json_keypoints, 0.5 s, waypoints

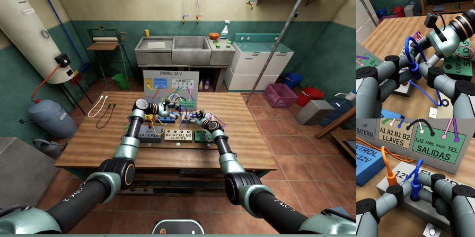R 744 -104 89, 80 42 -42, 48 -88 4, 5, tips 0 -12 145, 12 9 147, -12 10 146. L 676 -12 205, 31 -85 -42, -94 -23 -25, 5, tips 0 12 145, 12 -10 146, -12 -10 147. Base. Head 0 48. Camera 133 0 747, 67 0 -74, 0 -100 0
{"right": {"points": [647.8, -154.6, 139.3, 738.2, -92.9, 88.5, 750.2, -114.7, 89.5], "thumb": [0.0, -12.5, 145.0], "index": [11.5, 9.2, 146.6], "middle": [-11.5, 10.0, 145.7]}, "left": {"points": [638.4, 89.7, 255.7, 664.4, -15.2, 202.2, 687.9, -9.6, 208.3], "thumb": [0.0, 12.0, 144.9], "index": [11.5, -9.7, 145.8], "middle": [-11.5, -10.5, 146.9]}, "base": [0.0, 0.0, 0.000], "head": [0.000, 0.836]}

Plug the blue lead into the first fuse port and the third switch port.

{"right": {"points": [645.6, -154.8, 122.4, 737.6, -95.0, 72.8, 747.2, -112.5, 73.6], "thumb": [0.0, 5.1, 136.5], "index": [11.5, -5.8, 140.1], "middle": [-11.5, -2.6, 140.6]}, "left": {"points": [639.5, 90.5, 254.2, 667.3, -14.6, 202.4, 686.2, -10.2, 207.3], "thumb": [0.0, -5.2, 136.6], "index": [11.5, 2.4, 140.6], "middle": [-11.5, 5.4, 139.2]}, "base": [0.0, 0.1, 0.000]}
